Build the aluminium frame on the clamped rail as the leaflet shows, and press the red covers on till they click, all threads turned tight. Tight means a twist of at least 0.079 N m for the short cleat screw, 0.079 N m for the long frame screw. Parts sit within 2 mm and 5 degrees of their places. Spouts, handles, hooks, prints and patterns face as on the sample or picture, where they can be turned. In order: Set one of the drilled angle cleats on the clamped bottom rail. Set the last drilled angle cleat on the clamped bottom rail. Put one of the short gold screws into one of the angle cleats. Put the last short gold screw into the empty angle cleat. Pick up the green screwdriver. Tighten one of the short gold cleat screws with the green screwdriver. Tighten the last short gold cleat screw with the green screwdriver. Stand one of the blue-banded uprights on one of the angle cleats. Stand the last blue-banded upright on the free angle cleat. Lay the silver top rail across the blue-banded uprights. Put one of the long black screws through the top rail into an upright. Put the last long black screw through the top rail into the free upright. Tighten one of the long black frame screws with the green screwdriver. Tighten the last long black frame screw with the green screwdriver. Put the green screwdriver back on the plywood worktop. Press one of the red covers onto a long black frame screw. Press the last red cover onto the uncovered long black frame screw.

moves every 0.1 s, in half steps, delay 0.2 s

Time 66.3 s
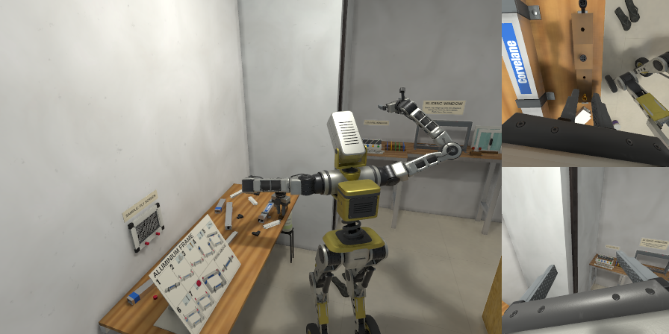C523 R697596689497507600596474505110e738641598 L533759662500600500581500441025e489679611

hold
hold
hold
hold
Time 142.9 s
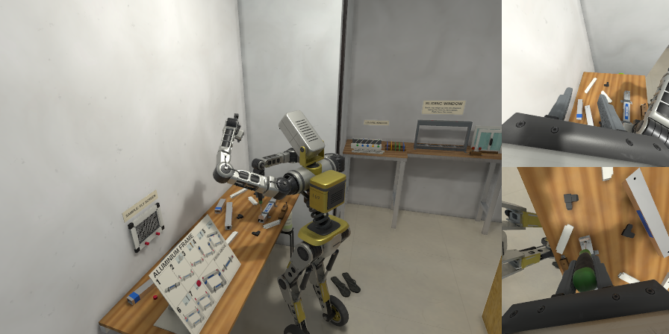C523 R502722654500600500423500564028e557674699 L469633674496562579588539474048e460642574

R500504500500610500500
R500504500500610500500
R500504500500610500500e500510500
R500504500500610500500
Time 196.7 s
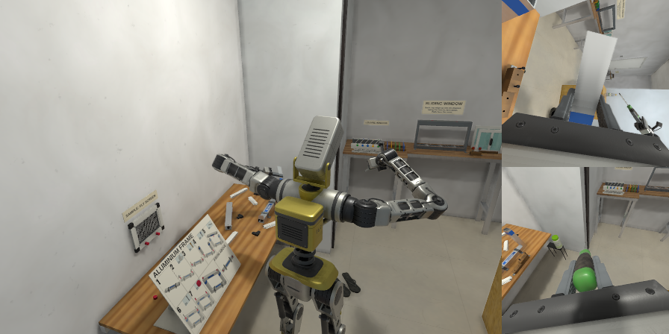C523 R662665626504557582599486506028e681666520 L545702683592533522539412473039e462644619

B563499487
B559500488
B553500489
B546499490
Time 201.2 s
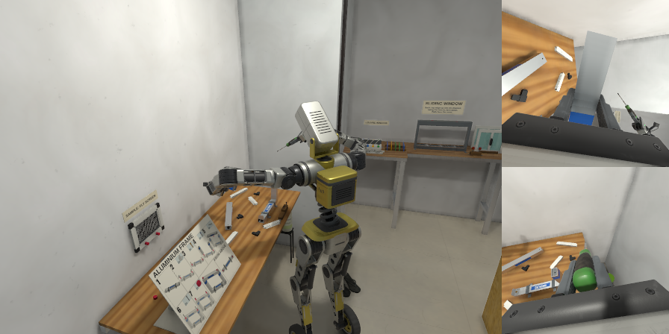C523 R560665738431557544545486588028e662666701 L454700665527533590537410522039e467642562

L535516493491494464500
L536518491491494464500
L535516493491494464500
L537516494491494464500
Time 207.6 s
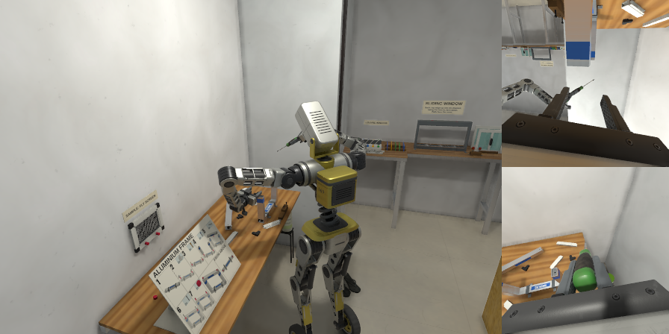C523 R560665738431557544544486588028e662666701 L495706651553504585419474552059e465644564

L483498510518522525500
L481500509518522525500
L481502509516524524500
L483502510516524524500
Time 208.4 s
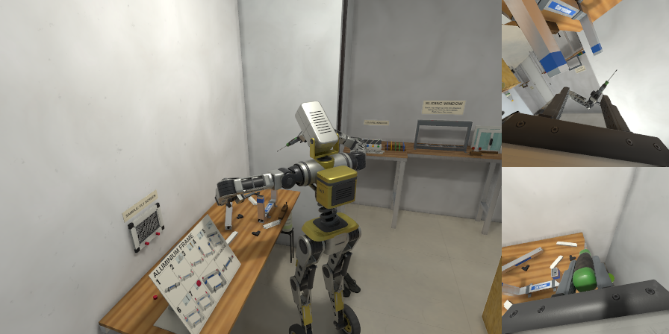C523 R560665738431557544544486588028e662666701 L487706655577510563457435563059e464661563

L481506509511522526500
L481506509511522526500
L481506509512524529500
L481506509510524528500
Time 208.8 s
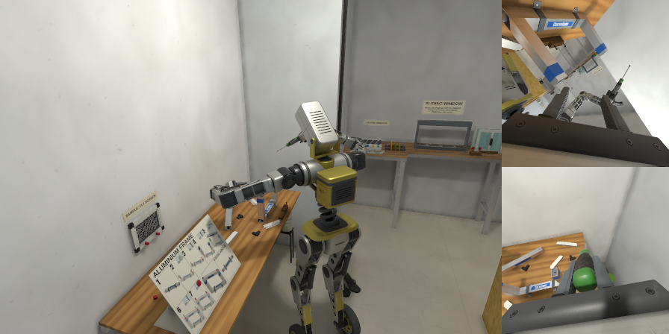C523 R560665738431557544545486588028e662666701 L482707658585522548486422561059e464675566

L479506509510524528500
L479506509509524530500
L479506509507522529500
L479506509507522529500
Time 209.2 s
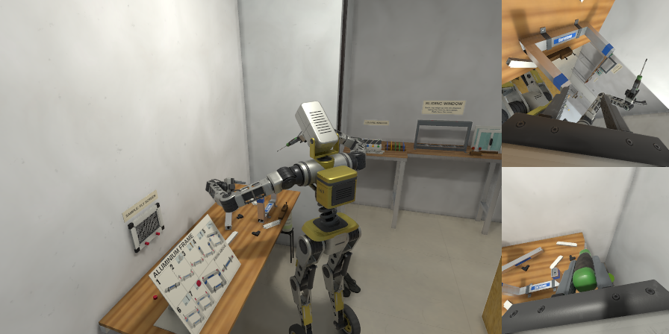C523 R560665738431557544545486588028e662666701 L478708659586536536511418556059e464683575

L477506508507522529500
L476506510507522531500
L476506510505522530500
L476506510504520532500
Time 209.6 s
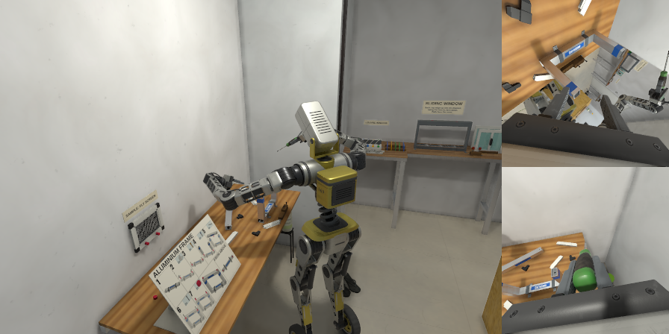C523 R560665738431557544545486588028e662666701 L473710662580556523541422546059e463684585

L474506511504520532500
L474506511504520532500
L474506511502520531500
L474506511501518533500
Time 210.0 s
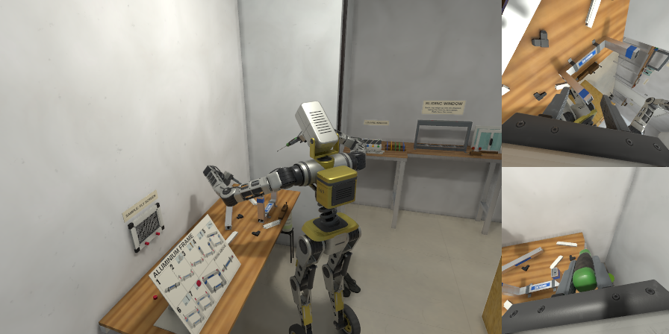C523 R560665738431557544545486588028e662666701 L468711664569571514563431537059e463682592

L474504511501516533500e495478517
L474504511501516533500
L472504510501516535500
L472506510501518535500
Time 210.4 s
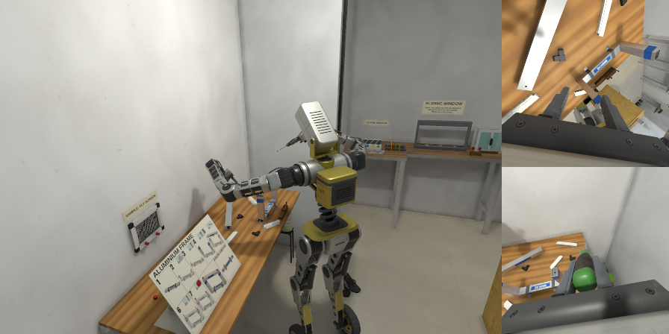C523 R560665738431557544544486588028e662666701 L462712666551586507582449527059e462679597

L471508512501516535500
L471512512501516535500
L471518512499516534500
L471528512499514532500
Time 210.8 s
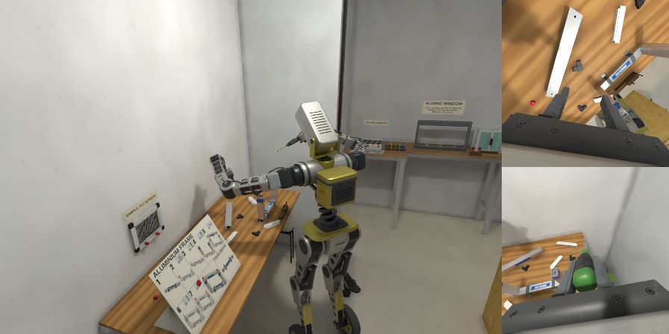C523 R560665738431557544545486588028e662666701 L456714668527596502595473516059e462677600

L474542511500514530500
L479560509500512526500
L484576506500508520500
L492586503500504511500
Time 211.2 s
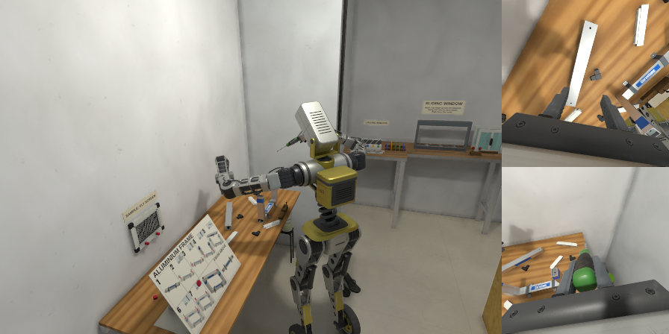C523 R560665738431557544544486588028e662666701 L450723671505600500600495506059e463678601

L497588501
L500586500
L500580500
L500566500
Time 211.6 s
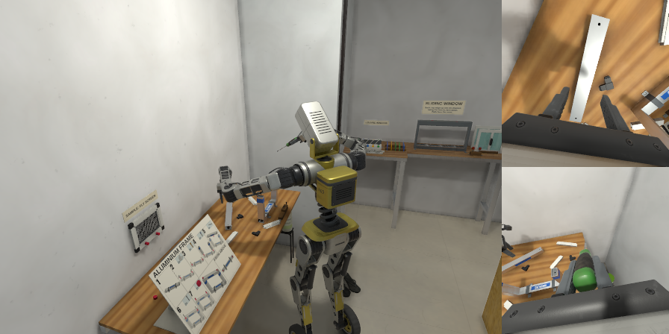C523 R560665738431557544544486588028e662666701 L449744671500600499600500504059e464684601

L500544500
L500524500
L500508500
hold
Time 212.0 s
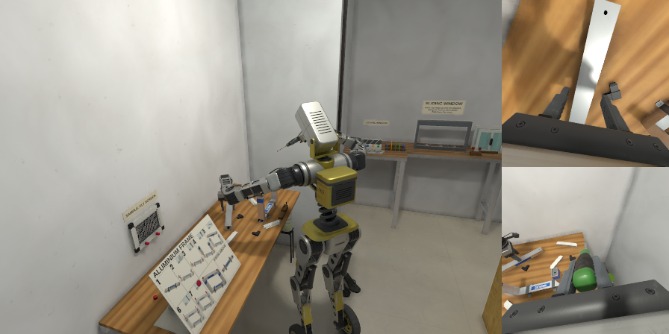C523 R560665738431557544544486588028e662666701 L449752671500600500600500504059e466688602

hold
L500510500
L500520500
L500528500
L498532499502502501500
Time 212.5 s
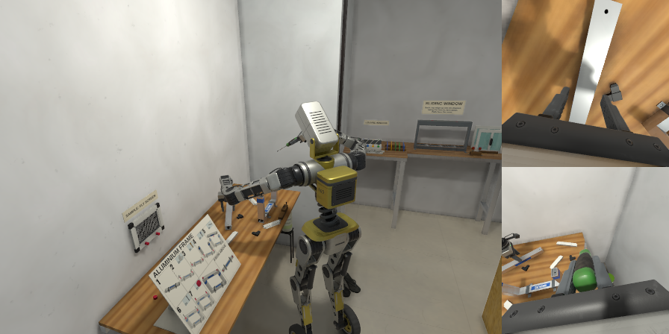C523 R560665738431557544544486588028e662666701 L449754671500600500600500504059e466689602

L500530500
L500522500500500500500
L500512500
hold
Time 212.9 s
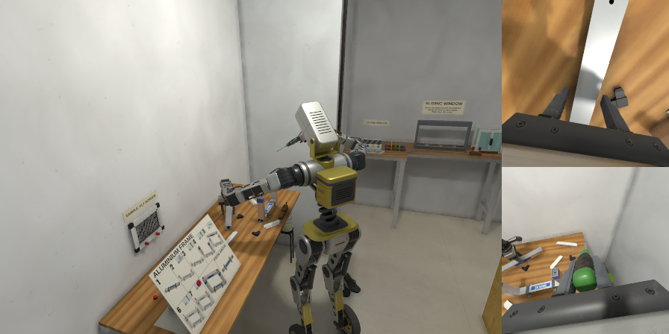C523 R560665738431557544544486588028e662666701 L449760671500600500600500503059e468691603

hold
L500500500500500500460
L500500500500500500460
L500500500500500500460
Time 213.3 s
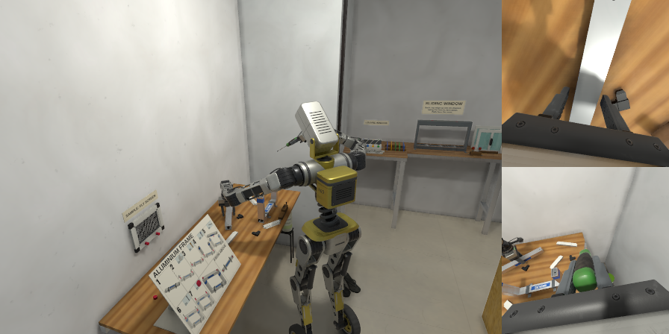C523 R560665738431557544544486588028e662666701 L449761671500600500600500503058e468691603

L500500500500500500490
L500498500500500500490
L500494500500500500490
L500488500
L500478500
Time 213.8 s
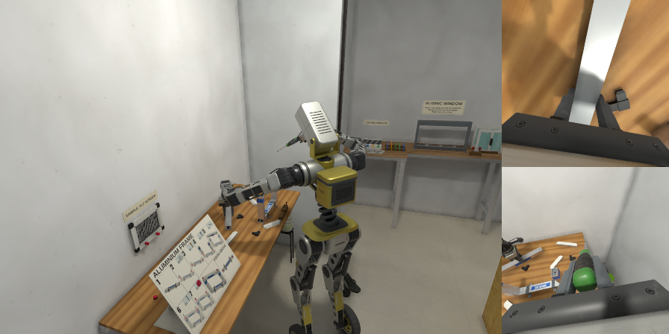C523 R560665738431557544544486588028e662666701 L449761671500600500600500503038e468691603

L500472500
L500474500
L502482501
hold
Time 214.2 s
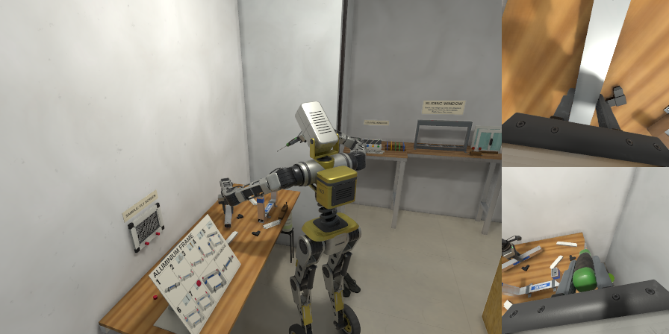C523 R560665738431557544544486588028e662666701 L449755671500600500600500504038e467689602

L500498500
hold
hold
L502488501
L506476502
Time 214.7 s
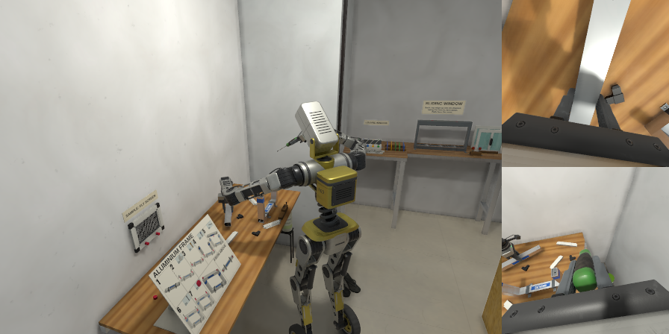C523 R560665738431557544544486588028e662666701 L449755671500600500600500504038e466689602

L515456511503502499500
L526440520503504497500
L539422527503506497500
L546414530503508497500
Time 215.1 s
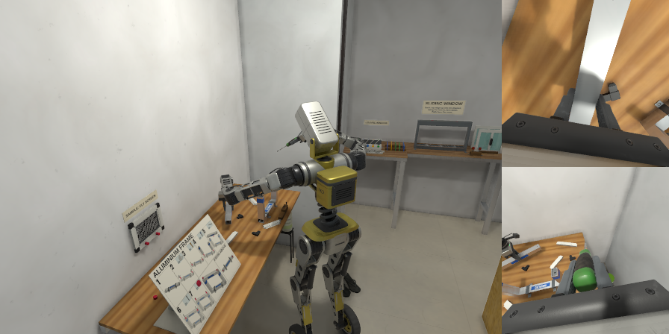C523 R560665738431557544544486588028e662666701 L451748673501600501600499503038e465686602

L548410531503508497500
L549410534503508497500
L551412532504508495500
L554416531504510495500
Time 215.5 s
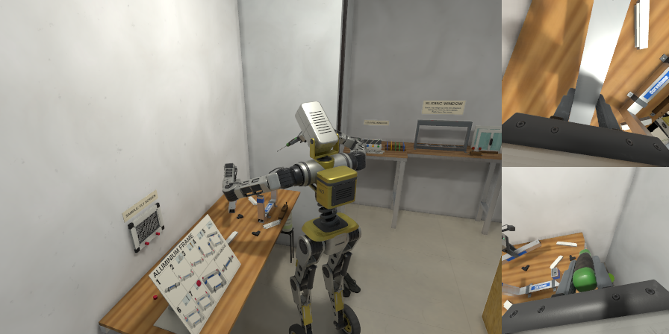C523 R560665738431557544545486588028e662666701 L461729679503600504600498497038e465682606

L560420532503510497500
L569426531503512497500e507466544
L582442528502514496500e506460537
L590462523501516498500e509466536
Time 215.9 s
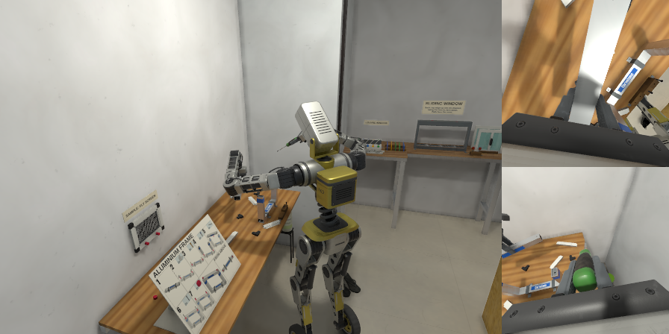C523 R560665738431557544545486588028e662666701 L476709687506600507599495488038e466676615

L600484516500518500500e511474535
L602500504499520502500e513484531
L599514487496520505500
L592520478492518508500e514494528
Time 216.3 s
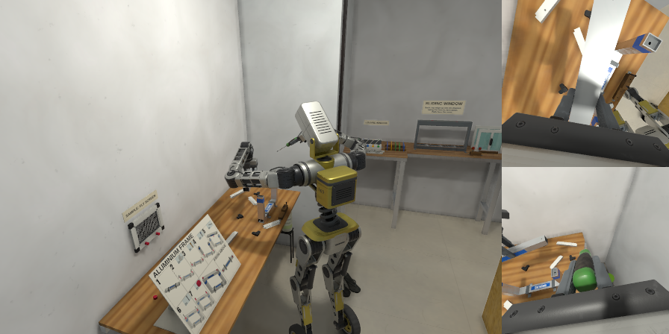C523 R560665738431557544545486588028e662666701 L494705691506600506597495477038e468670622

L574524475492516508500e512494522
L552524479495512507500e509502515
L530526486
L511522494
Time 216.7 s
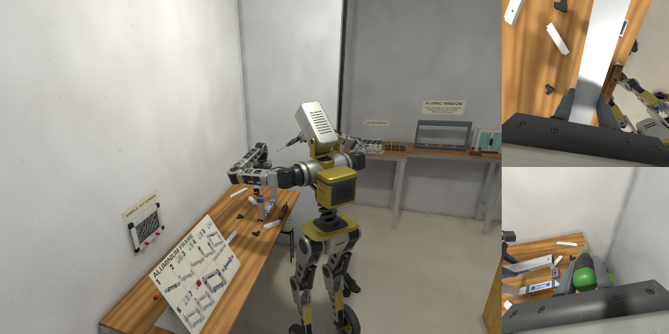C523 R560665738431557544544486588028e662666701 L513710686501600501593500464038e471670628

L503512499
hold
hold
L497506501498502499500
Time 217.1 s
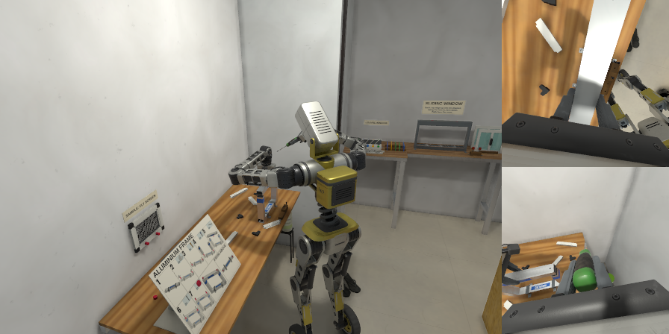C523 R560665738431557544544486588028e662666701 L514713685501600500593500463038e472672628

L497512501
L500514500
L500512500
L500512500
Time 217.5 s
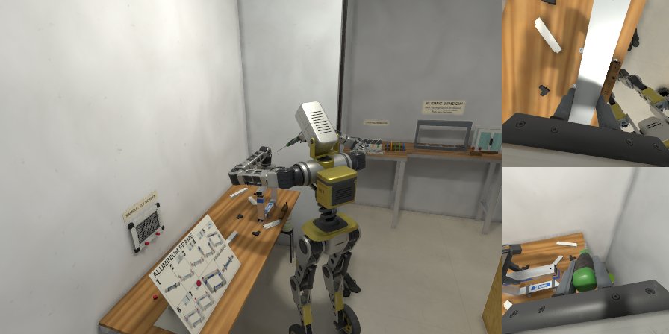C523 R560665738431557544544486588028e662666701 L514715685501600500593499462038e472672628

L500512500
L500508500
hold
hold
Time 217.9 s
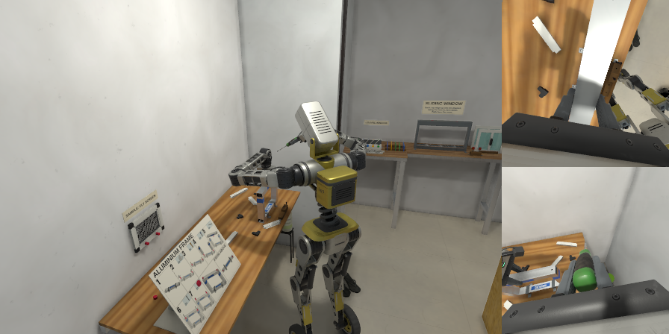C523 R561665738431557544544486588028e662666701 L514717685501600500593499463038e472673627

L500506500500500500514
hold
hold
hold
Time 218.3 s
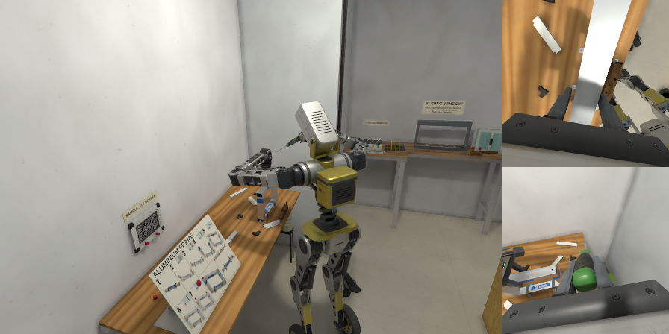C523 R560665738431557544544486588028e662666701 L514718685500600500593499463052e472674627

L500496500
L500488500
L500476500
L500460500
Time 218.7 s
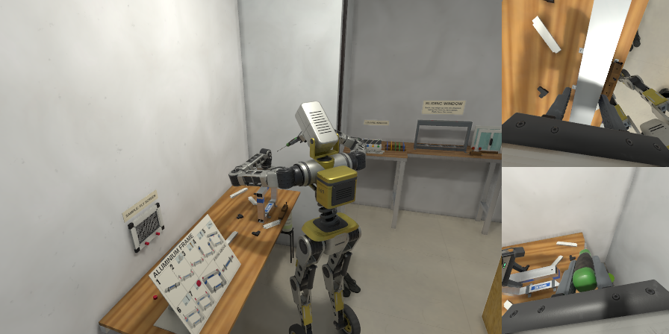C523 R560665738431557544544486588028e662666701 L514716685501600500593499463052e472673627

L502448501500502500472e501466509
L510452502500508500500e502454512
L521460502500516500500e506456516
L535470504500524500500e514470523
